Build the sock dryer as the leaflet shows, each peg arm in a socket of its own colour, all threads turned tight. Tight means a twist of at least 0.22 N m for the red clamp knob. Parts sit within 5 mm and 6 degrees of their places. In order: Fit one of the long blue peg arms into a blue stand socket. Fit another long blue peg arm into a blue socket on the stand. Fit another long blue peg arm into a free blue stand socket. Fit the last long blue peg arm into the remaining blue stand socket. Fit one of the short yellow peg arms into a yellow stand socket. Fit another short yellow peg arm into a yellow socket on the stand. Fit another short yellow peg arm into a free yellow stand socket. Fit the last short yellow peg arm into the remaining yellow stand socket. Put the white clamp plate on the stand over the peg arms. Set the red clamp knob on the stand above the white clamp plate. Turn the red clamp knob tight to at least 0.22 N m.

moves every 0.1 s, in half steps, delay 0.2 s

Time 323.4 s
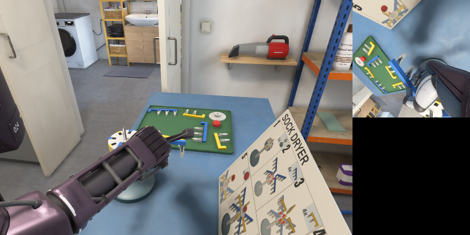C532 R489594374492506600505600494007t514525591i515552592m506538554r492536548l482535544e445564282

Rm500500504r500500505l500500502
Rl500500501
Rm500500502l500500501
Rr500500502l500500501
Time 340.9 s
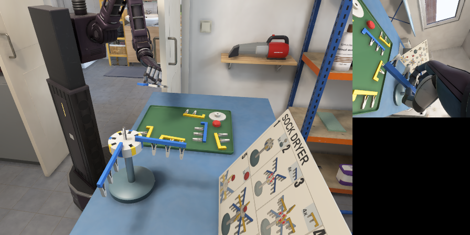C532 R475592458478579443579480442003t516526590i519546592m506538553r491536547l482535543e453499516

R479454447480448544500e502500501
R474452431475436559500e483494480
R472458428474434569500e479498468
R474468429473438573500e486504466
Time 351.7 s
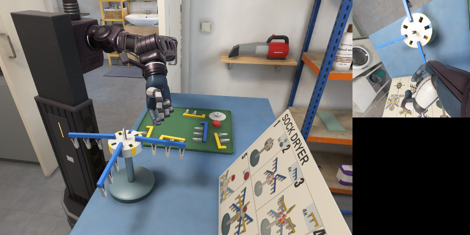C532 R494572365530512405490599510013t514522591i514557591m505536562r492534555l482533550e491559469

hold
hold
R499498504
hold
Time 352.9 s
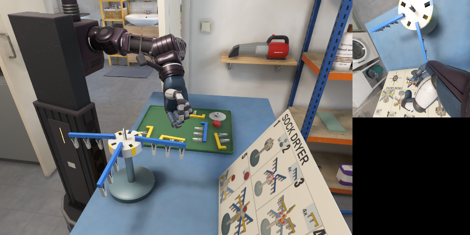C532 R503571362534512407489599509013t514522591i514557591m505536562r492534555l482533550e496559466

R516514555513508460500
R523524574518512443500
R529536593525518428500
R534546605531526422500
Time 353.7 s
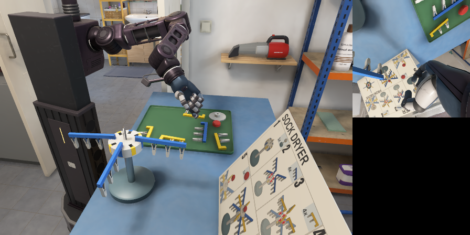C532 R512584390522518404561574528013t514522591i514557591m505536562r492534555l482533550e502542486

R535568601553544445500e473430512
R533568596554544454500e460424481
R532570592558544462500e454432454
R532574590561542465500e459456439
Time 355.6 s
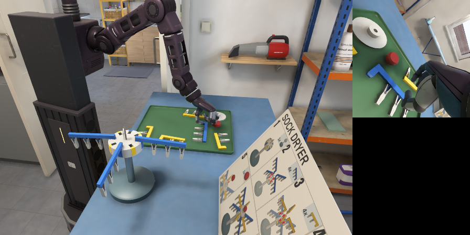C532 R530629443498595469598497483013t514522591i514557591m505536562r492534555l482533550e487524468

hold
R499498502
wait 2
R499506502
R499514502
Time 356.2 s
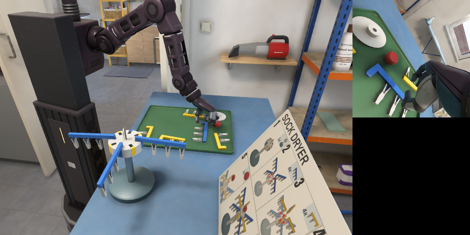C532 R530629443498595469599497483013t514522591i514557591m505536562r492534555l482533550e487524467

R501526504
R501532504
R499538504
R499536504
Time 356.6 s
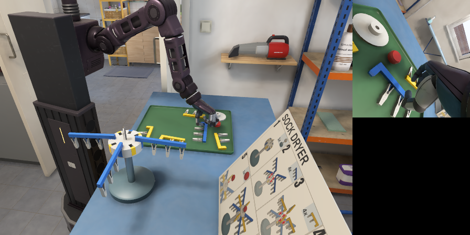C532 R530632443498595469599497483013t514522591i514557591m505536562r492534555l482533550e488527467

R501530504
R499520504
hold
hold
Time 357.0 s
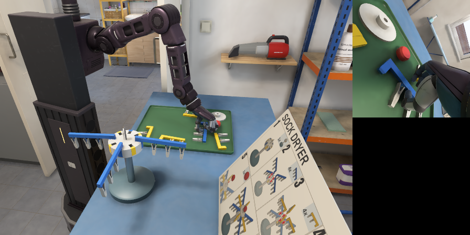C532 R530639443498595469598497483013t514522591i514557591m505536562r492534555l482533550e491533466

R499502502
Ri500499501
hold
Rt501504501i500496501
Ri501495500
hold
Rt500502500i500495500
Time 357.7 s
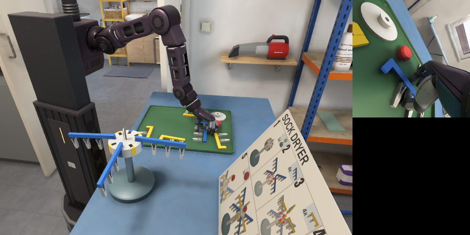C532 R530639444498595469598497483012t514522590i514556591m505536562r492534555l482533550e491534466

Ri500495500
Rt500497500
Ri500496501
Ri500496501
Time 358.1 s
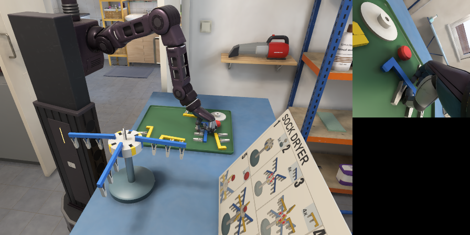C532 R530639443498595469598497483005t514526590i515551591m505536562r492534555l482533550e491534466

Ri500496501
Ri500496501
Ri500496500
Rt500502500i500499500
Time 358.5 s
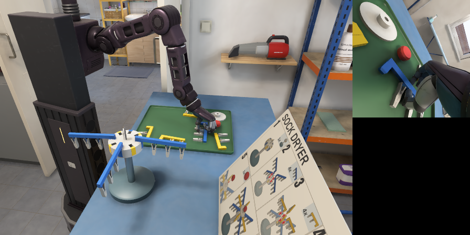C532 R530639443498595469598496483006t514523590i516547591m505536562r492534555l482533550e491534466

Rt501505498i501497498m500500499r500500499l501500498
Rt501509497i501495496m500500497r500500497
Ri501493496
Rm500500497l501500498
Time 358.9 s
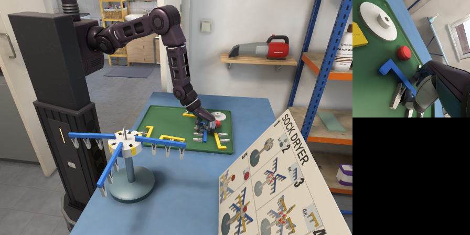C532 R530639443498595469598497483004t514524590i516546591m505536562r492534555l482533550e491534466

Rm500500497r500500498l501500498
Rr500500498
Rm500500497r500500498l500500498
hold
R499496502m500500497r500500498l500500498
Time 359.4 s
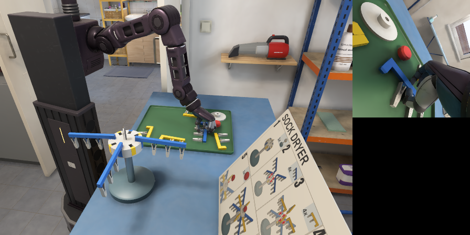C532 R530639443498595469598497483003t514526590i516547591m505536557r492533551l483533546e491534466

R499488502
R500466500499504497500t500504498i501493496m500501498r500501498l500501498
R501442496496512492500t500501499i501495498
R503424484492532485500i501496498
R506420475486552479500m500500501r499501500l500501500
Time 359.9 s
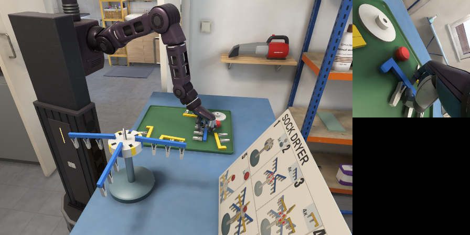C532 R531637443498595469598496482003t515526590i515546591m505537554r492533549l482533544e490532466

R506430468483572474500
R499446468482584471500t500502498i501495497r499501500e526494556
R490460472481590473500t500503498i501494497m500501499r500501499l500501499
R480472477484592478500t500504498i501494496
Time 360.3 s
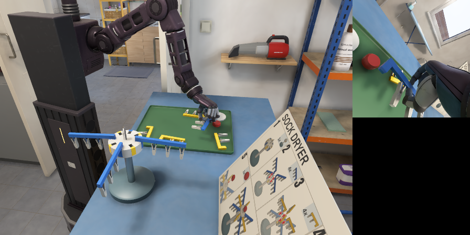C532 R532622438500593462586481453004t515526590i516546592m505537554r491535548l482534544e489523473

R471484487493594483500t500505498i501493496r500501499
R465498497500594485500t500506497i501492495
R463512509509596490500
R464522522517594493500t501508496i502490495
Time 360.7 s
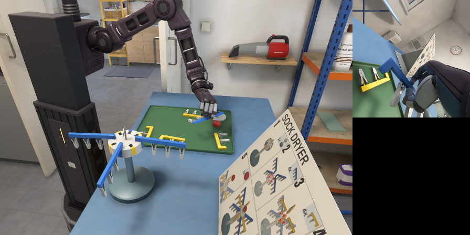C532 R528616433488589457539464415004t515526590i516546591m505538553r492536547l482535543e494525480

R468534536528590496500e511546478
R471544545535586496500e514550488
R479554548537574495500e516554490
R486560544535560496500e512558487
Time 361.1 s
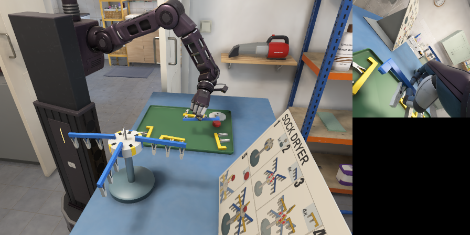C532 R521620437472594480477474406004t515526590i516546592m505538553r491536547l482535543e496532477

R492560531526540498500
R496558518515522498500
R498546508
R497534503
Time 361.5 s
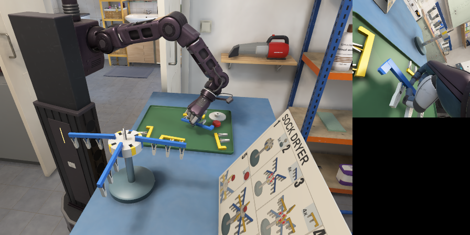C532 R518631447473595514439494421004t515526590i516546592m505538553r491536547l482535543e498542475

R497520503501500498500t500505498i501493497
R497510501t500503499i501495498
Ri501495497m500500501l500500501
R499502502i501496498
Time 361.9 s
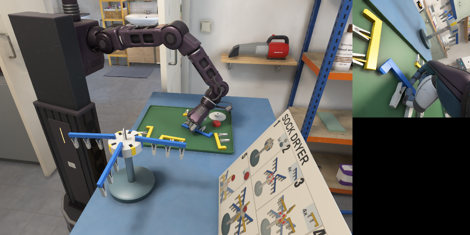C532 R518639448474595518436497423004t515526591i516546592m505538553r491536547l482535543e499548474

Rt500501499i500499499m500500501l500499500
Rt500499500i500501500m500500499l500500499
Rt500497500i499503500m500500499
Rt500494501i499505500
Rt499491501i498512500m500499504r500498502l500500502
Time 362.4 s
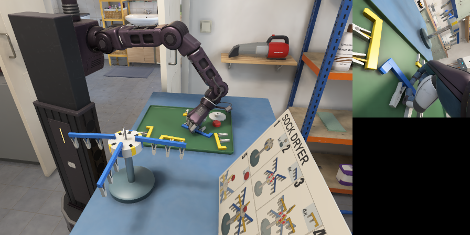C532 R518639448474595518436497423004t514525590i516546591m505538554r491536547l481535543e499549474

Ri498513500m500500505r500499503l500499503
Rt500494500i499511500m500500505r500498506l501498505
Rt500496500i499504500m500500505l501499503
Rt501500500i500499500m500499505r500499505l501499504
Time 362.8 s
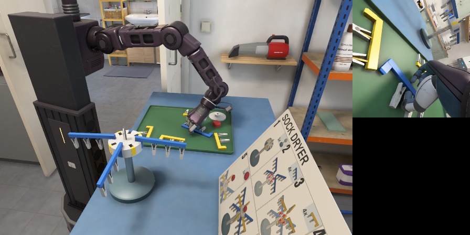C532 R518639447474595518436497423016t513519590i514556591m505537556r491535549l481535544e499549474

Rt501504500i501495499m500499503r500500502
Rt501506499i501493498m500500497r500501498l500500499
Rt501506499m500500497r500500497l501500498
Rt500505499i500495499
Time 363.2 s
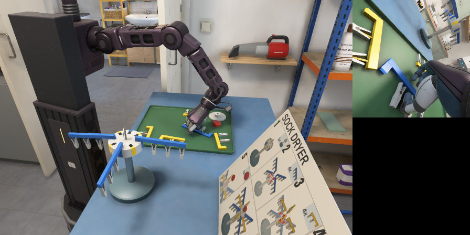C532 R518639448474595518436497423018t514517590i514559591m505537562r491534555l482533549e499549474

R497494501t500506499i500495499m500500497r500500498l501501498
R497486501t501506499i501495499r500500498l500500498
R497468497497498501500t500498501i499505502m500499503r500500504l500500503
R495446488495494503500m500499504l500499504
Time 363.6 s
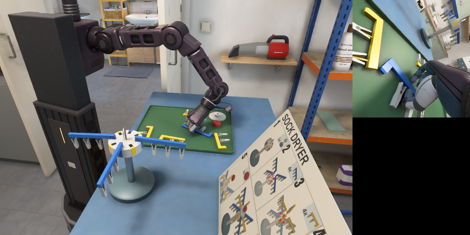C532 R518639448474595518436497423008t514524589i515552589m505537558r492534552l483533547e499548474

R490432465485484508500t500495502m500500505
R483430434474470515500m500501503
R483442409462456522500
R486456391454442525500
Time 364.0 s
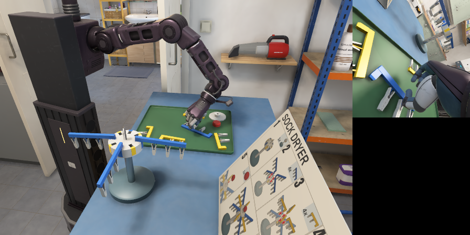C532 R517630444471595512440493420011t514523590i514556591m505536560r492534555l482533549e498541475

R496468387451432529500
R507474391452426533500
R521478406453422536500
R535484423457418537500
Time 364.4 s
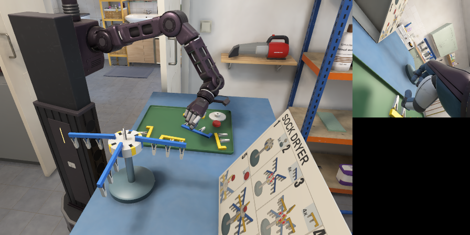C532 R514620422459587473476461411012t515522591i514557591m505537562r492534555l482533550e499539478

R547488445461414536500
R554494467467412538500
R556498490473410540500
R553504511479410541500
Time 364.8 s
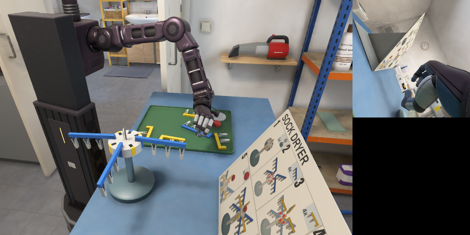C532 R521616404468563429535438430012t515522591i514557591m505537562r492534555l482533550e501546480

R546510533484410543500
R533514554488410544500
R517518572494408546500
R499522590502408547500
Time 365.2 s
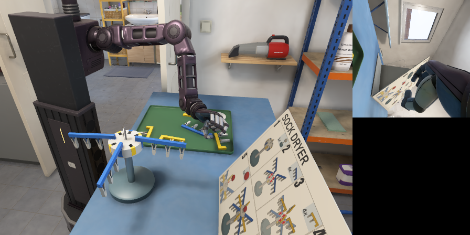C532 R533615404503545411582447476012t515522591i514557591m505537562r492534555l482533550e502549480

R479528600506412546500
R458532608510414547500e494478494
R444532606513422544500e481464469
R433532599515432538500e474460456
